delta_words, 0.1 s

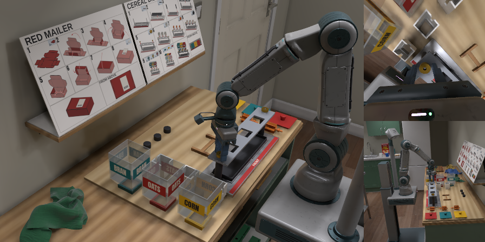R 161 807 1074, -1 100 0, -28 0 96, 41. Base. Camera 967, 2 54 84, 100 -4 0

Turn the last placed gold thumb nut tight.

R right 0 ccw 32 B500500500
